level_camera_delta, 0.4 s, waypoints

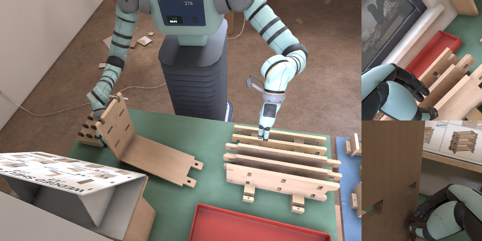R -387 788 475, 46 79 -41, -35 -27 -90, 4, tips 13 32 104, 18 48 105, 3 48 105. L 163 689 418, 0 100 -1, 27 0 96, 20, tips 13 -23 105, 18 -56 106, 3 -55 106. Base. Camera 1692, -12 81 58, 99 15 0

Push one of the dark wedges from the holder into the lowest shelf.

R502505501493501499496t501517493i499489496m501494497 L500500500t500500500i500500500m500500499 B500500500
